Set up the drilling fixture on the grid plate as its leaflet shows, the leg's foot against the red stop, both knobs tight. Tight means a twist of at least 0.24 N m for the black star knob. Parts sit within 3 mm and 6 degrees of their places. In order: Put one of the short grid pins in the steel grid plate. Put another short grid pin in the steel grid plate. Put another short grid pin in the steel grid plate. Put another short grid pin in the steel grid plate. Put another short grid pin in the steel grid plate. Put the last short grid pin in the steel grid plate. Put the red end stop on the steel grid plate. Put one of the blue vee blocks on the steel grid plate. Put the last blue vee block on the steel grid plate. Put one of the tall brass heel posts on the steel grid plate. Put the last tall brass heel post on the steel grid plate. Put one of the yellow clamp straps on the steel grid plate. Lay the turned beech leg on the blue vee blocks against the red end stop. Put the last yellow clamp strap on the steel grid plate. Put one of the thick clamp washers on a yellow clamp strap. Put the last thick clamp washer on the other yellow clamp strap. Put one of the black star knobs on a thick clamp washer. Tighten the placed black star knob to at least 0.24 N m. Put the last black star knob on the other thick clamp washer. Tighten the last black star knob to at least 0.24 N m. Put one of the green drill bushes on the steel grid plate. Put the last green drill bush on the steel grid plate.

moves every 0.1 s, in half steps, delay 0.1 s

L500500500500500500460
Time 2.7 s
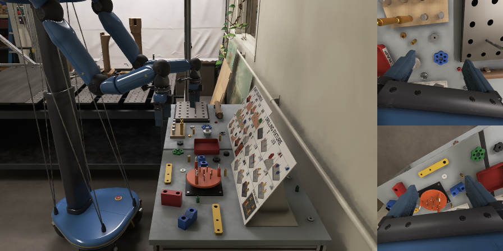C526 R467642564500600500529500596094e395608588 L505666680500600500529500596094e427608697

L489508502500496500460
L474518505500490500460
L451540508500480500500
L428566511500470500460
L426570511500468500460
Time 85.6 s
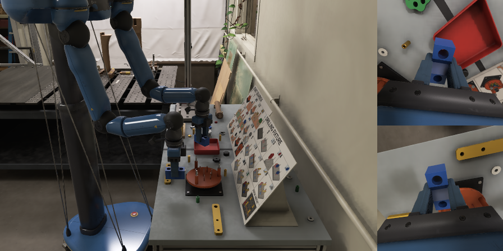C526 R480681525500600500502500600032e407636559 L511682601500600500576500565032e445629649

B487547501
B488546500
B488543500
B489539501
B491531501
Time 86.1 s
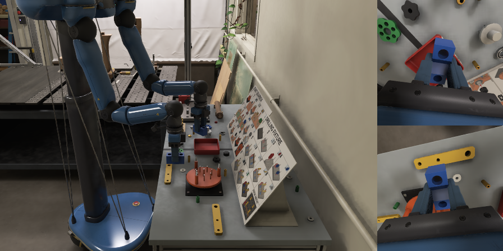C526 R480681553500600500502500600032e407636585 L510682628500600500576500565032e444629675

B494522500
B497511500
B499506500
B499511500
B499522501
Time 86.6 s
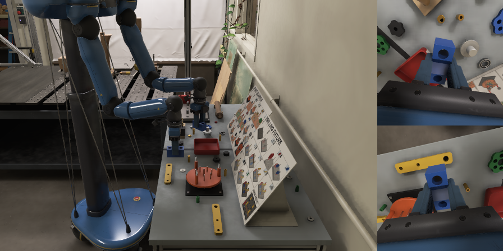C526 R480681562500600500502500600032e407636593 L510682638500600500576500565032e445629684

B499533501
B498543501
B497550502
B497553502
B497552501
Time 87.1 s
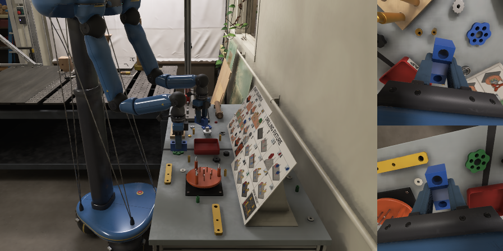C526 R484681585500600500501500600032e412636617 L515682661500600500576500565032e449629708

B497549501
B498543501
B498535501
B498526501
B499515500
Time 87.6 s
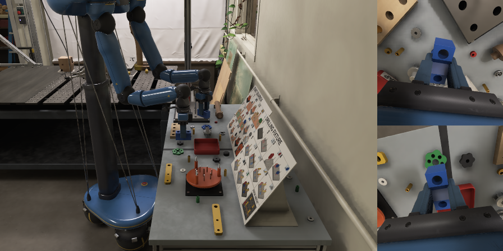C526 R489681608500600500501500600032e415636637 L519682683500600500576500566032e452629727

hold
hold
hold
hold
hold
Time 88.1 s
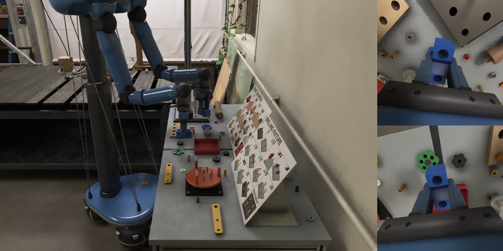C526 R489681610500600500501500600032e416636640 L519682686500600500576500565032e453629731

hold
hold
hold
hold
R509496516 L502494517
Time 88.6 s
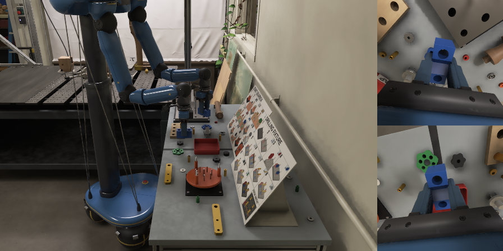C526 R489681611500600500501500600032e416636640 L519682687500600500576500566032e453629731

R520492541 L507490544
R533486575 L511488580
R543484602 L515486608
R542484616 L517486620
R535486620 L516488622
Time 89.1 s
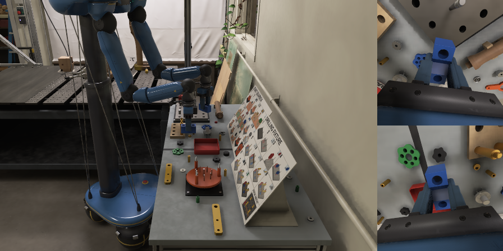C526 R498679629500600499501501600032e421635645 L522679706500600499576500566032e450632741

R529490623 L516490622
R520492623 L518492623
R510494625 L518496623
R503494628 L518500623
R493496627502502500500 L518502625
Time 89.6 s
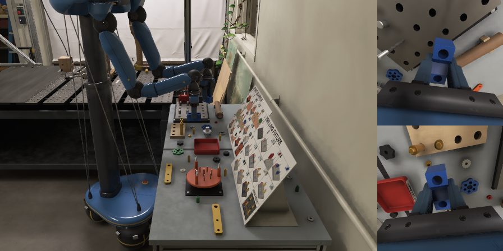C526 R503677660500600499501501600032e425633652 L527677737500600499576500565032e449634749

R483500625 L520504625
R473504623 L518506623
R463506621 L518508616
R456506617 L514504595
R451504610 L510498568
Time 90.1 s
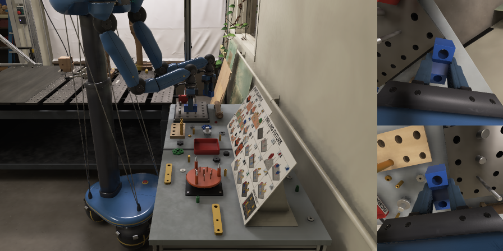C526 R496678699500600500502500600032e425632665 L532680774500600499575501566032e454631761

R456502589 L506500536
R466498562 L502506511
R481502531
R494506507
R500504500
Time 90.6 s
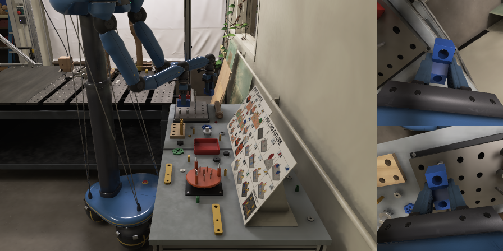C526 R488679717500600500502500600032e423631670 L533681781500600500576500566032e456631763

hold
R500498500
hold
hold
hold
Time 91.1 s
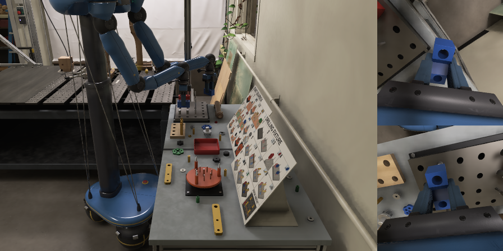C526 R488679716500600500502500600032e424631670 L533681780500600500576500566032e456631763

R498498500
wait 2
R499508506 L498496502
R500516508
R499518506 L500498500
R500516502
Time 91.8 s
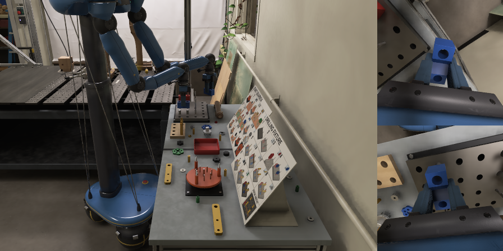C526 R488682718500600500502500600032e424631671 L533681781500600500576500566032e456631763

R500514500
R500514498
R498514500
R498512500
R498506500
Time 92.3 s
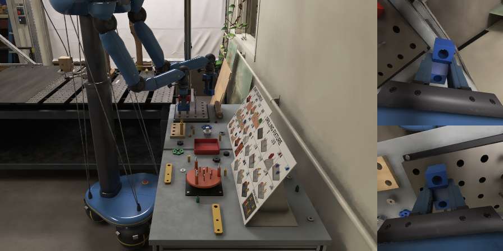C526 R488687718500600500502500600032e423631671 L533681780500600500576500566032e456631763

R500500500
hold
hold
hold
R498508500
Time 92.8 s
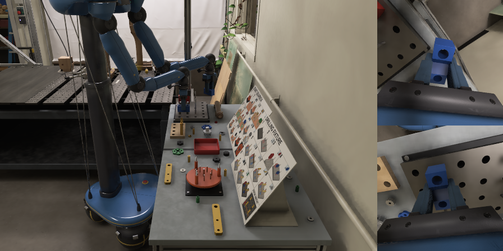C526 R488687718500600500502500600032e423631671 L533681780500600500576500566032e456631763

R498516500
R498520500
R500520500500498500510
R500512500500498500507
hold
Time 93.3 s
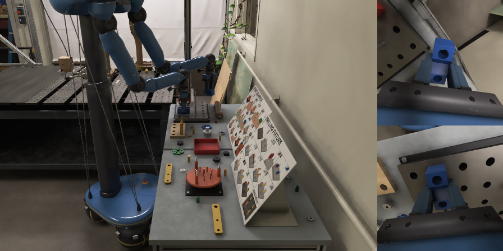C526 R488692718500600500501500600032e424631671 L533681780500600500576500566032e456631763

hold
hold
hold
L497496497
R498498500 L489484485500494500500
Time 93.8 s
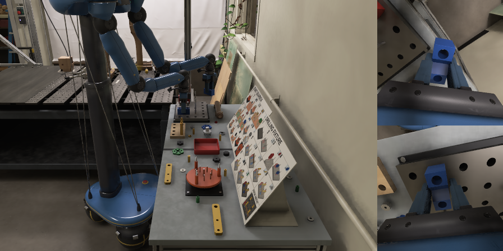C526 R488692718500600500501500600039e424631671 L533681780500600500576500566032e455631763

R498494500 L478470471500484500500
R498470500 L460450448500472500500
R499444494500498500491 L441434432500460498500
R497440467500486500500 L429428431499454484500
R496450436500472500500 L423432438496452471500
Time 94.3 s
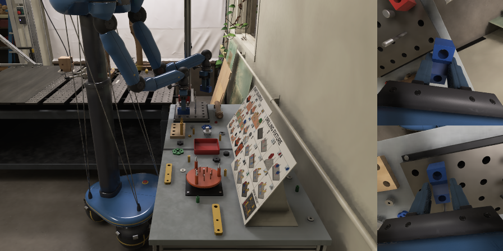C526 R488684716500600500499500600039e423632669 L523668768503600501557497582032e443636757

R494460407500462500500 L405450447493448474500
R494466388498452500500 L389474455490444488500
R495474380498448500500 L396522471490450506500
R496478378498448500500 L413568487493462523500
R498484377498446500500 L438586495496474526500
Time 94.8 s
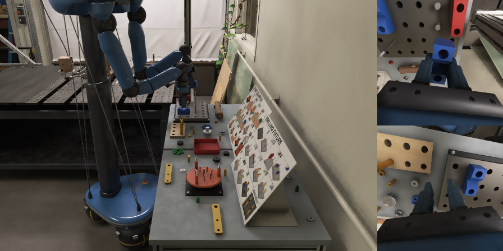C526 R486674688501600501458500591030e414636657 L496664756513599501512498599032e415639754

R498490377498446500500 L459582499498484520500
R496494376498446500500 L477554501499492512500
R495498380498448498500 L492522500
R495498403497458497500
R496494432497470497500 L498500500
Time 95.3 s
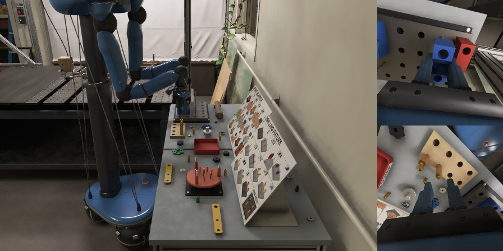C526 R486672655502600501420501560030e409638650 L489680756500600500501500600032e410639754

R500500463498484500500
R501508488498496502500
hold
R500502500500500502500
R498500500
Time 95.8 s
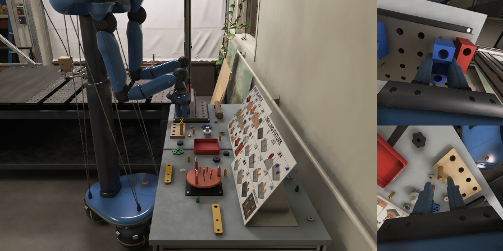C526 R486672648502600500414501551030e409638649 L488680756500600500501500600032e410639754

hold
hold
L500508498
L502520498
L502524498
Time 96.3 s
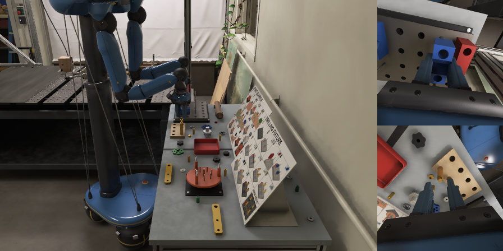C526 R485672648501600500414501551030e409638649 L488681756500600500501500600032e410639754

L500520500
L498518500
L500516500
L500510500
hold
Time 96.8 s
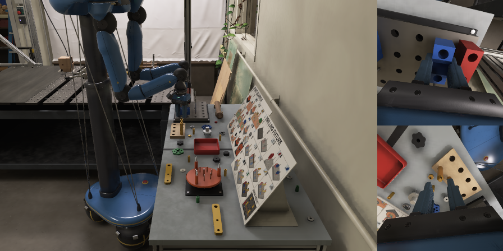C526 R486672648501600500414501551030e409638649 L489687756500600500501500600032e409639754

hold
R500514500 L500506500
R498530500500500502500 L500516500
R496540499 L498520500
R498546500 L498520500500500500510
